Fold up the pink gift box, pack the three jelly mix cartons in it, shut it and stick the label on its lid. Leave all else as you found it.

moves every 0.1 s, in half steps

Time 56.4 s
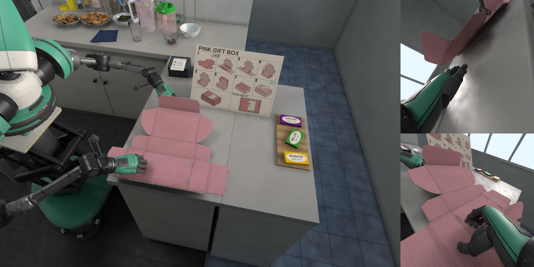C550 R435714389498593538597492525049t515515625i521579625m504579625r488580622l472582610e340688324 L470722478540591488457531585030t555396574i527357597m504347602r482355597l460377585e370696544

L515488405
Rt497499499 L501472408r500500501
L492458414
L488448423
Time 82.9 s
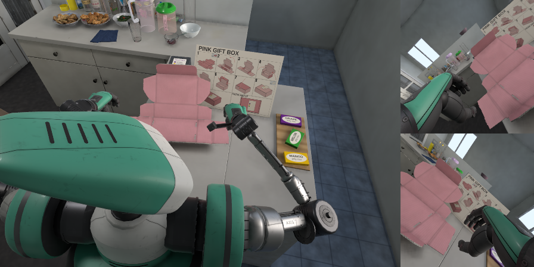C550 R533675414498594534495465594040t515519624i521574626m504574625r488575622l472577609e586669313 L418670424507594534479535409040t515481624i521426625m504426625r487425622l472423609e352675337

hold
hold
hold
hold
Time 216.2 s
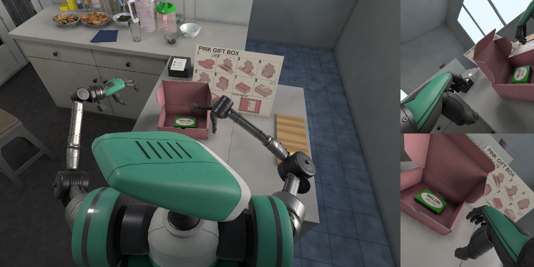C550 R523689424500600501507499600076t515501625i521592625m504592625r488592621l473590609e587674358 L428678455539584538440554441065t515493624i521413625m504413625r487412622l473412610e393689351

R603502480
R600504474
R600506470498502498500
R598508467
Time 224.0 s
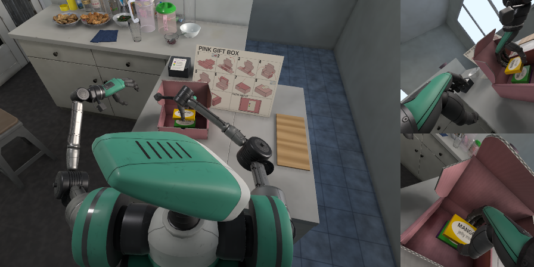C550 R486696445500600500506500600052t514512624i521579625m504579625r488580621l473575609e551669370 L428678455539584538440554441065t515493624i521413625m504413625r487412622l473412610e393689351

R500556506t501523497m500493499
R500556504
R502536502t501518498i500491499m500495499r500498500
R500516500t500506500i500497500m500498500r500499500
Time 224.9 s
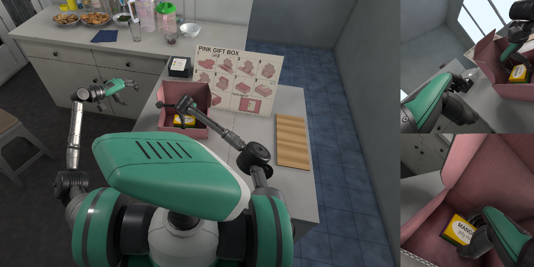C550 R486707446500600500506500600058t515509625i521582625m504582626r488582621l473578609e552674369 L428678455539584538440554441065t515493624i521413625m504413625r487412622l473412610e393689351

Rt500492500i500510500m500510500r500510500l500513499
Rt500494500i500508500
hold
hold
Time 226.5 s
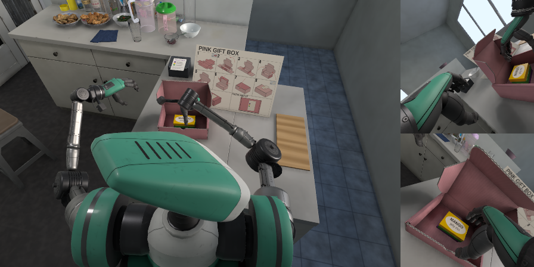C550 R491690435500600503501497600074t515502625i521591626m504592626r488592621l473591608e560670369 L428678455539584538440554441065t515493624i521413625m504413625r487412622l473412610e393689351

R569482435506480500500i500499500m500499500r500496500
R578484448506476502500t501509500i500496500m500498499
R588486469506472502500t500503500m500497500
R596484491508468501500t500506500i500496500m500497500e600504446 L504498504
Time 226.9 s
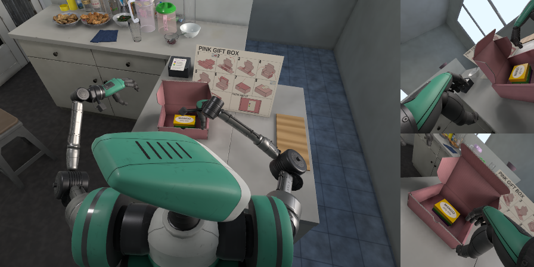C550 R508686426498600509482490598064t515508625i521587625m504588625r488588621l473589609e581675361 L428678455539584538440554441065t515493624i521413625m504413625r487412622l473412610e393689351

R600484501510466501500t500499500i500499500 L534490528
R601484507510468503500 L566480551
R586482522512470505500 L583474564
R565480541517472509500 L579474560
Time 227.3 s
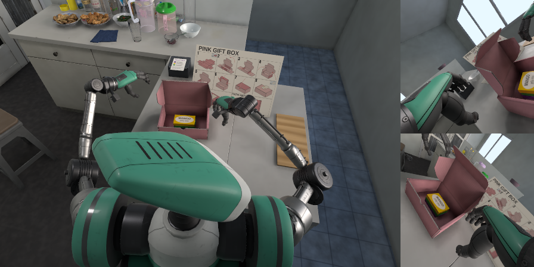C550 R528683430492598517460481590064t515508625i521586625m504587625r488588621l473589609e598675348 L442674466539584537440554441065t515493624i521413625m504413625r487412622l473412610e401685360

R539476565521476512500t500499500 L549484536502498500500
R520474583525480514500 L515494513
R509474590527482516500 L498498502
R507474594527484516500
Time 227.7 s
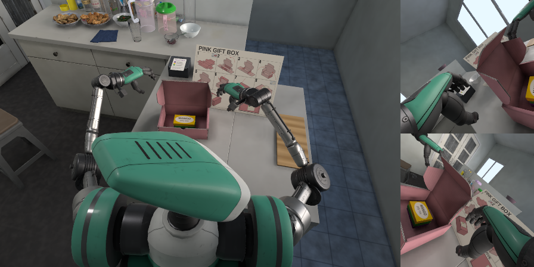C550 R531677448477592532450461577064t515507625i521587625m504587625r488588621l473589609e597677349 L445673469539584538440554441065t515493624i521413625m504413625r487412622l473412610e406682364

R509476596527484516500
R509478588527484516500
R504486556517490511500
hold
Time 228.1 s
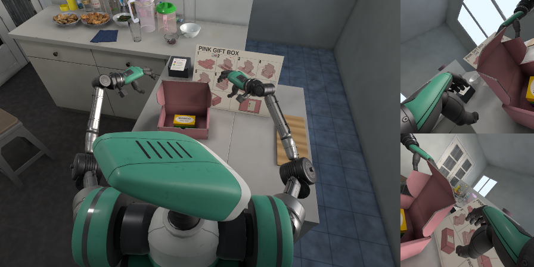C550 R532673464466584542448446566065t515507625i521587625m504587625r488588621l473589609e589677355 L445673469539584538440555441065t515493624i521413625m504413625r487412622l473412610e406682364

R496498500502500500500
hold
R494500498 L506498498
R464500497e496496506 L536500493
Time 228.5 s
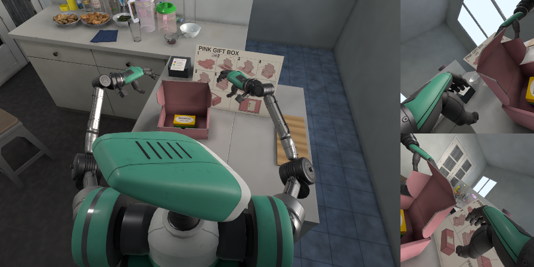C550 R531673463466584542448446566065t515507625i521587625m504587625r488588621l473589609e588677355 L447673469539584538441555441065t515493624i521413625m504413625r487412622l473412610e406682364

R433498495 L565500487
R429496495 L569498487
R439496494 L557496488
R451500494 L545500489
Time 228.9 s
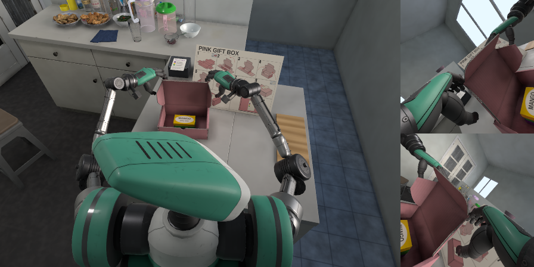C550 R517673462466584542448446566065t515507625i521587625m504587625r488588621l473589609e585677358 L460673466539584538440554441065t515493624i521413625m504413625r487412622l473412610e409685364

R457500493 L539502487
R467502490 L529502486
R477502484 L521504482
R484504479 L512504479500500502500
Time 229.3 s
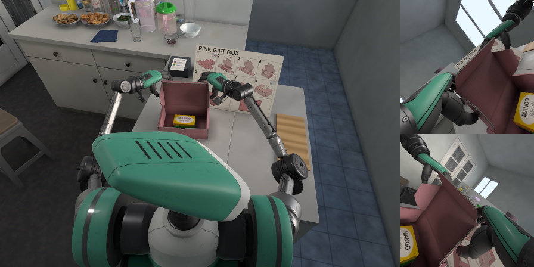C550 R511674460466584542448446566065t514507625i521587625m504587625r488588621l473589609e583678359 L466674463539584538440554441065t514493624i521413625m504413625r487412622l473412610e409688364

R488506477 L508506475498500502500
R492508477498500498500 L504506476498500502500
R496508476496500496500 L502508476496500502500
R498506476496500496500t502500500 L500506476496500502500t502500500
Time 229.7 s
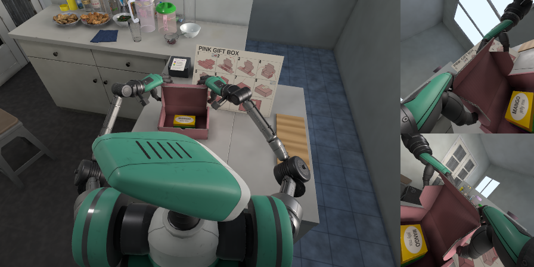C550 R509675455468585541447448567065t514507624i521587625m504587625r488588621l473589609e585679357 L467675458537585537439552440065t514493624i521413625m504413625r487412622l473412610e407690361

R498508476496500496500 L500508476496500504500
R496508476494500496500 L500508476494500504500
R496510478494500496500 L500510478494500504500i500501500e485496491
R497512480492500495500 L501512480494500506500
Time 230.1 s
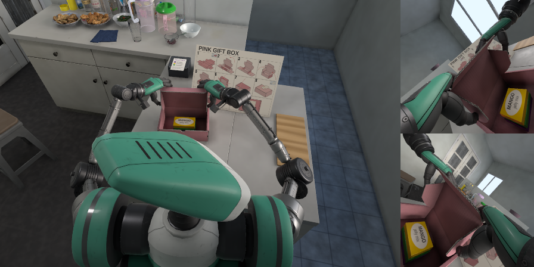C550 R509677450470588538446452569065t515506624i521587625m504587625r488588621l473589609e586680356 L466677453534588534438548438066t515494624i521413625m504413625r487412622l473412610e404690359

R497514480491498493500t502501500 L501514480493500509500
R497514480491498493500 L501516480491500509500t501499501i500501501
R497512482492500495500 L501512482492500507500
R497506488 L501508488
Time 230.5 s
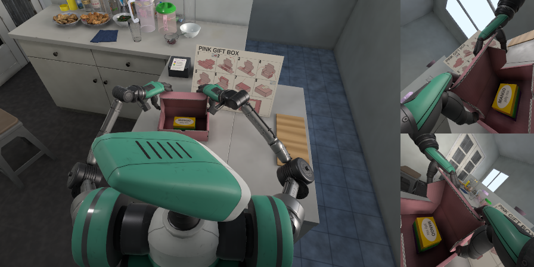C550 R508680446474591532443459571065t516507624i521587625m504587625r488588621l473589609e587679355 L466680449529591529435541436065t515493625i521413626m504413625r487412622l473412610e402690358

R498502494498500498500 Lt501499500
hold
hold
R501498490t500501500 L501500488500500502500
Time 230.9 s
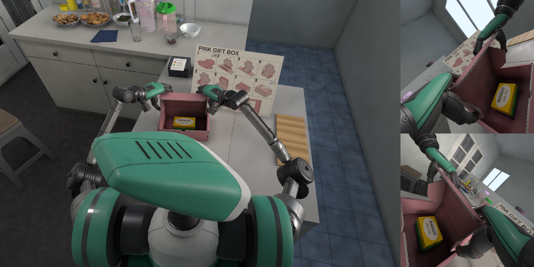C550 R508681445474591531443459571065t516507624i521587625m504587625r488588621l473589609e587679355 L466680449529591529435541436065t515493625i521413626m504413625r487412622l473412610e402690358

R501500480500498498500 L502500478498498502500
R500508476494498494500 L502508476494498506500i500501499
R498518478487498491500t500500499 L502516478491498511500t500500499
R497528482483498487500 L501526482485498513500i500501499
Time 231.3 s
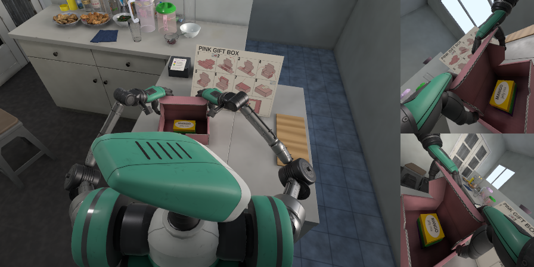C550 R508683440479594526440467573065t515507624i521587625m504587625r488588621l473589609e588679355 L467683443523594524434534433065t516493624i521413625m504413625r487412622l473412610e401690357

R499534484483500485500 L501532484483500515500
R501536490485500487500t500500501 L497536488487500515500
R506536494489500491500 L495536492491500511500
R504522498 L496524496
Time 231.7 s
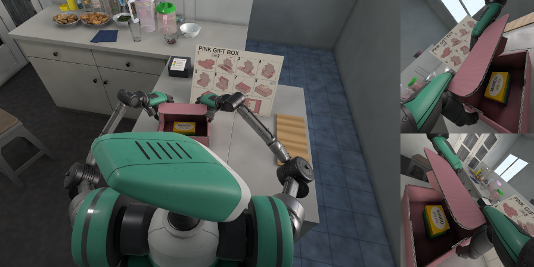C550 R509690438486598517438478575067t515506624i521590625m504587625r488588621l473589609e587678356 L466690441515598516432522430066t515493624i520411624m504413625r487412622l473412610e401689357

R502512498498500498500 L498514500496502502500t499500501i500503501
Ri501496500 Li501504501
R500506502t500503500i501496501m500499500r500495500l500496500 Li501506501
Rt500508500i500494501m500498500 Lt500499500
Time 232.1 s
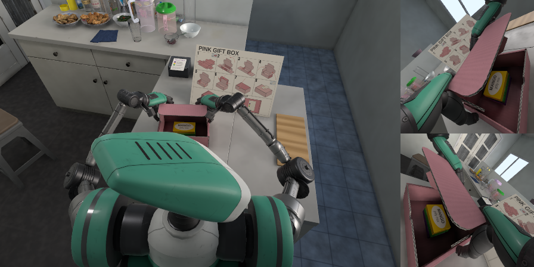C550 R509690438486598517438478575066t515508625i521590625m504587625r488585621l473586609e587679356 L465690441515598516432522430068t515494625i520410625m504413625r487412622l473412610e401689357

Li501507501
R500504500t500504500i500495500 L502504498t500498500i501508501
R499496490502500500500t500499500i501496500 L503496490502500498500
R499484480504498504500t500497500i501497500m500501500e519496491 L504486478504500496500i501509501
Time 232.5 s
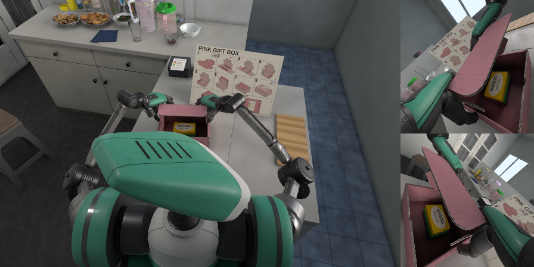C550 R509690437485597518438477575060t515512625i521588625m504585625r488583621l473585609e588679355 L466690440517597517432524430065t515493625i521413626m504413625r487412622l473412610e400690356

R498476472506498506500t500496500 L506478471506500496500
R496474472506500506500t500501500i500497500m500498500r500498500l500498500 L506476471506500496500i501505500
R496490478500500500500t500496500i500499500m500501500r500504500l500504500 L504488476502498500500i500499499
R499506484496500496500t500496500r500505500 L501506482496498504500i500496499
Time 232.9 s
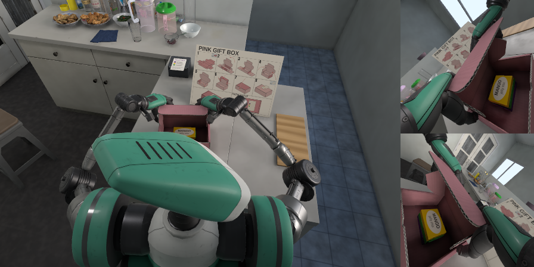C550 R509686432483597520438474574062t515508625i521586625m504585625r488584621l473587609e591678353 L467686434518597519433526430062t514493625i522418626m504413625r487412622l473412610e397691354

R501522490494500494500i500501500 L497522490492500507500t501500500i499495500
R506530494494500494500t501497500l500501500 L496530494492502507500i500496500
R506522498494500496500 L498522498494500504500i500498500
Rt501500500 L500512500
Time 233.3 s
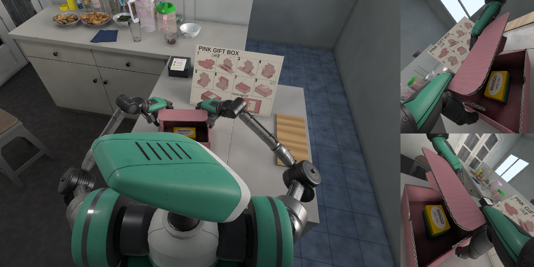C550 R510690430486598516438478575069t515504625i521590625m504587625r488587621l473590609e592679353 L466690433515598516432521430066t515493625i521410625m504413625r487412622l473412610e397691353

R500508502 Li500502500
Rt500502500i500496501 Li500503500
Ri500495501 Li500504500
hold
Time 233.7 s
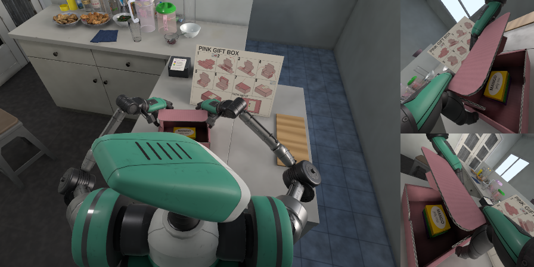C550 R510690430486598516438478575068t516505624i520590626m504587625r488587621l473590609e592679353 L466690432515598516432522430066t515493625i521411625m504413625r487412622l473412610e397691353

R500506500500498498500t499502500i501494500 L502504500t500501499i501505500
R499496490502498500500i501493500 L503496490502500498500t500501500i501505501
R499486480504498504500 L504486478506498496500
R498478474506498506500t500502500i501493500 L506476471506498496500i500505501
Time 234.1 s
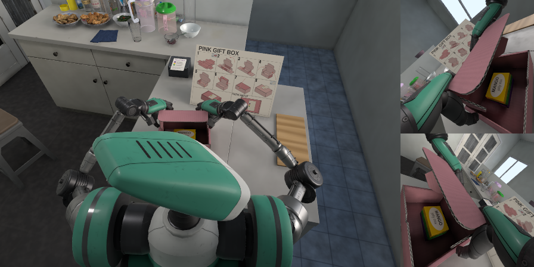C550 R509688428484597519437475574064t515507624i521584626m504587625r488587621l473590609e593679351 L466688430517597518434525429065t515494624i521415626m504413625r487412622l473412610e395692352

R498476472506496506500 L506476471506498496500t500499500i500501500
R498490478500498500500i500502500 L504490476502498500500i500498500
R499508484496498496500i499503500 L501506482496498504500
R499512492496500496500i499504500 L499512490494500504500
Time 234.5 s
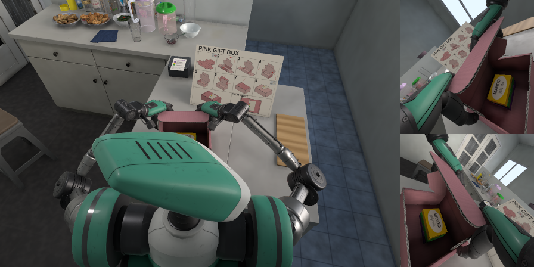C550 R509687423484597519436475573063t514507624i521585626m504587625r488587621l473590609e595679349 L467687425516597518434525429065t515494624i521414626m504413625r487412622l473412610e394692350

Lt500499500
Rt501500500
Li500500499
R502506500498500498500 L498506500498500500500
R504518498496500496500 L496520500496500502500
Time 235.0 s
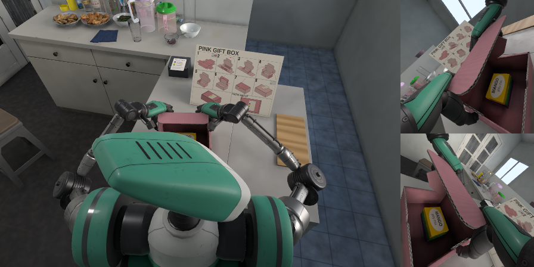C550 R510688423485597517436477573064t515507624i521587626m504587625r488587621l473590609e595679350 L467688425516597517434523429065t515493624i521413625m504413625r487412622l473412610e393692350

R502522498496500496500 L494524500496500504500
R502516500t501500500
Ri501498500
Ri501497500 Li500503501
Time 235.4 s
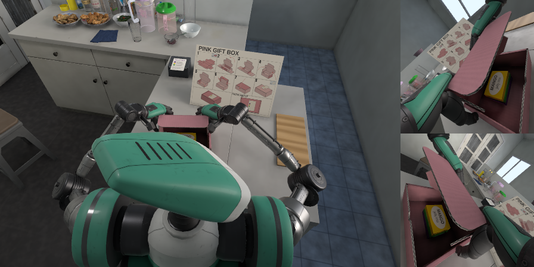C550 R510690422486598516436478574066t516507624i521589625m504587625r488587621l473590609e595680349 L466690424514598516434522428066t515493624i521411625m504413625r487412622l473412610e393692349

Ri501496500
Rt499500500 Lt501499500i500504501
R502496496496498496500 L502494494496500502500
R503480486494498494500i501496500 L501476484492498507500i500504500
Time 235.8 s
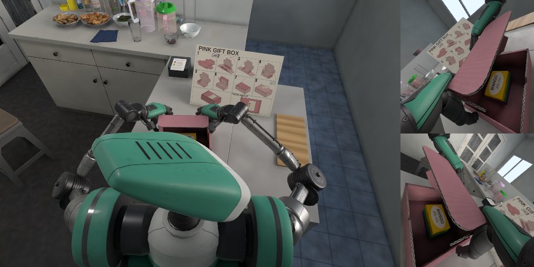C550 R510689422487598514435480573065t515507624i521588625m504587625r488587621l473590609e595679349 L466689424514598514434520428065t515493624i521413626m504413625r487412622l473412610e393692349

R507468489493498492500i500495500 L497458488491496509500t500506500i500498500m500494500r500495500l499494498
R511464507494500494500i500498500 L490450503492494507500t500509500i500493500m500492500r500493500l499493497
R524466522496500496500i499501500 L478446498494488504500i500492500
R542470527i500502500 L468440470496480504500t500503500l500496499
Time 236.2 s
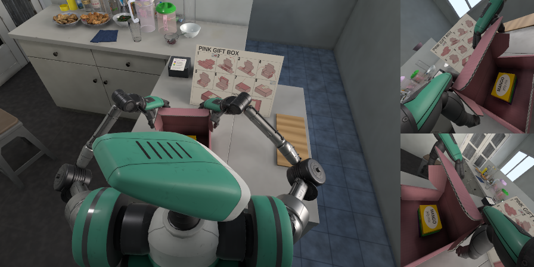C550 R514682424490599511434486574064t515507624i521585625m504587625r488587621l473590609e594675352 L462679422509599510438513422079t515501624i521407626m504406625r487406622l473408608e394686354

R560472524 L462432445496472504500
R570472519i500501500 L463430435496470504500
R559478514 L484438443492468505500e491456513
R529490506 L515454463486468505500e512446533
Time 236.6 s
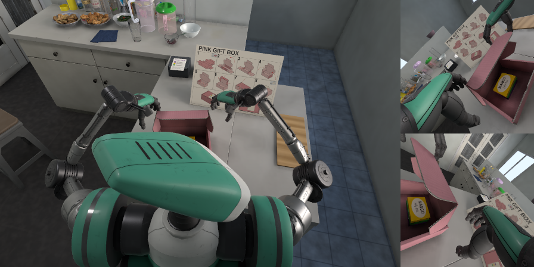C550 R527677427490599511434485574065t515507624i521586625m504587625r488587621l473590609e598673350 L457665409504600507457508410080t515501624i521405625m504405625r487405622l473404607e390678355

L549470482482470505500e532436550
R500502500 L574484497480470505500e548426559
L591490505480468505500e560420558
L595492507480468505500e570416551
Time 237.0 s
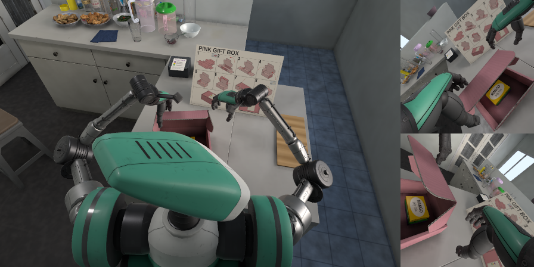C550 R527678428490599511434486574065t515507624i521586625m504587625r488587621l473590609e598673350 L474662409500600492479492402080t515501624i521405625m504405625r487405622l473404607e400663367

R500498500 L595492507480468503500e575414541
L593494507480468503500e578416530
L571494505486476503500e566436519
L534496501494488500500e533470508
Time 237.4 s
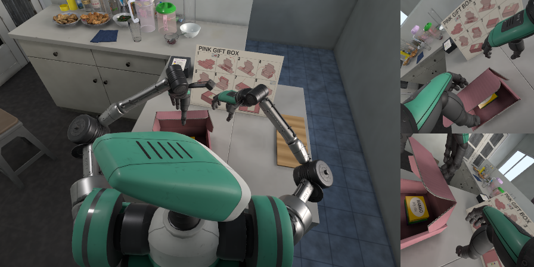C550 R527678428490599511434486574065t515507624i521586625m504587625r488587621l473590609e598672350 L491660409499598479500479402080t515501624i521405625m504405625r487405622l473404607e416646373

Le506494502
hold
hold
L502500498500502500500
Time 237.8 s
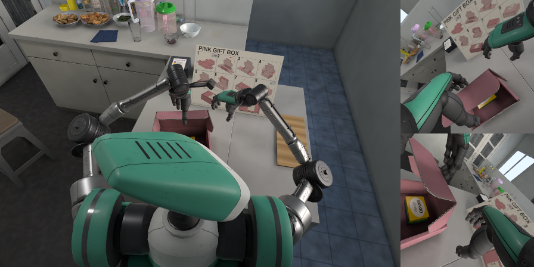C550 R527677428490599511434486574065t515507624i521586625m504587625r488587621l473590609e598673350 L490660409500598479500479402080t515501624i521406625m504405625r487405622l473404607e417645374

hold
R502500500 L500500500
hold
hold
hold
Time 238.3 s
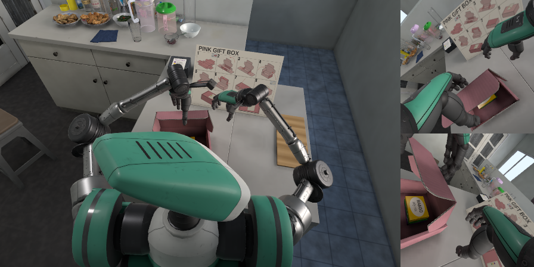C550 R527678428490599511434486574065t515507624i521586625m504587625r488587621l473590609e598673350 L491660409500598479499479402080t515501624i521405625m504405625r487405622l473404607e417645374

L500498502
R502500504 L502498504 B498500501
R505498508500502500500 L505500508 B496499502
R507498510 L507500510500502500500 B493499503
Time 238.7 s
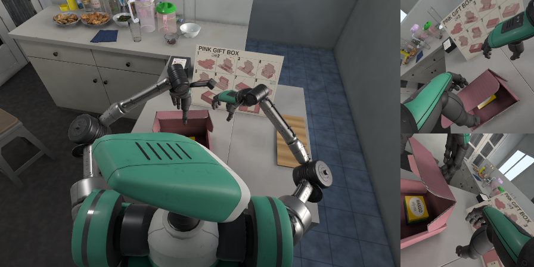C550 R527678428490599511434486574065t515507624i521586625m504587625r488587621l473590609e598672349 L491660410500598479500479402080t515501624i521406625m504405625r487405622l473404607e418645373

R509498511500502500500 L507498516 B491499504
R509498515 L507498519500502500500 B489499506
R511498519500502500500 L510498523 B488499507
R514500523500504500500 L512500525502502500500 B487499507
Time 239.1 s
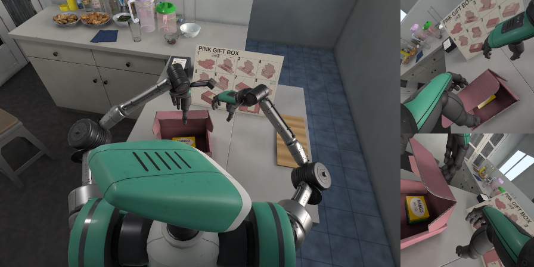C550 R527678428490599510434486574065t515507624i521586625m504587625r488587621l473590609e596672348 L491660410500598479500479402080t515501624i521406625m504405625r487405622l473404607e419644368

R514498525 L512500527502504500500 B486498507
R514498525500504500500 L512498529500504500500 B485498507
R516498525 L514498529500504500500 B484498508
R516498525502504498500 L512498529 B484498508
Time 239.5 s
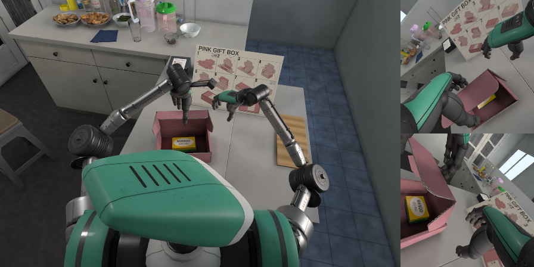C550 R527678428490599510434486574065t515507624i521586625m504587625r488587621l473590609e593671345 L491660410499598479499479402080t515501624i521406625m504405625r487405622l473404607e422644361

R514498525 L512500529502502500500 B485498508
R514498525500504500500 L512500527500502500500 B485498507
R514500525 L512500527500502500500 B486498507
R514500521502502500500 L512498523502504500500 B487499507
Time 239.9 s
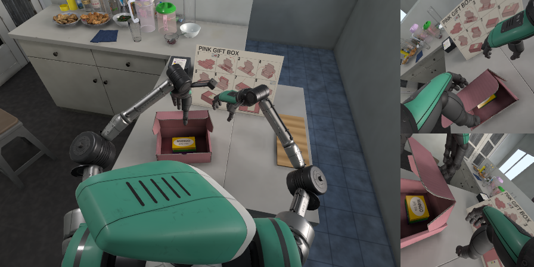C550 R528677428491599510434486574065t515507624i521586625m504587625r488587621l473590609e590670343 L491660409499598479500479402080t515501624i521405625m504405625r487405622l473404607e426643354

R509498517502502500500 L510498521 B489499506
R505500516 L505500518 B491499505
R507500514500502500500 L505500514 B493499504
R507500510 L505502512500502500500 B494499502
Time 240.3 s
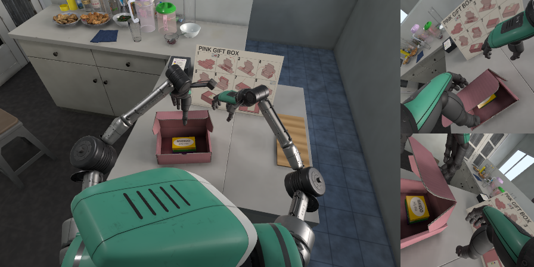C550 R527678428491599510434486574065t515507624i521586625m504587625r488587621l473590609e587669341 L491660409500598479500479402080t515501624i521405625m504405625r487405622l473404607e428642349

L502500506
hold
hold
hold
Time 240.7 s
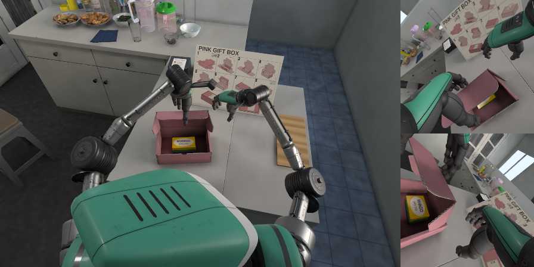C550 R528678427491599510434486574065t515507624i521586625m504587625r488587621l473590609e588669340 L491660409499598479499479402080t515501624i521405625m504405625r487405622l473404607e429642348

R500500500
hold
hold
hold
R496496494504498506500r500499500 L459490491
